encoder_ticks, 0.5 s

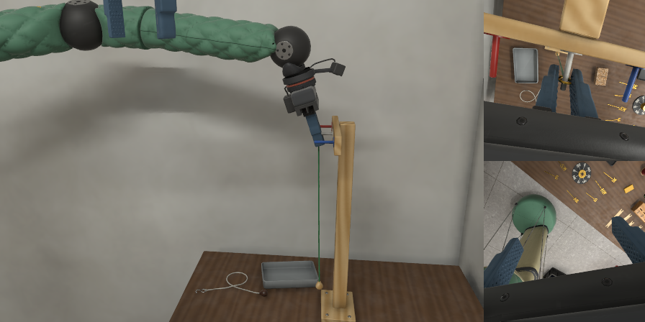R joints 30 112 -4 132 122 -97 37, 425 -482 687, 0 0 -100, 0 -100 0, 110. L joints 98 -13 -104 52 102 -65 13, 891 -401 438, 19 -24 -95, -79 -62 0, 15. Torso joints 882. Camera 132 -993 693, 64 71 -30, 74 -67 -3
2393,3318,2005,3550,3441,945,2473,110,3165,1901,868,2644,3204,1314,2193,15,882

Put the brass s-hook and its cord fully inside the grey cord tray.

2395,3318,2003,3549,3441,944,2472,110,3197,1959,866,2749,3207,1317,2238,12,882
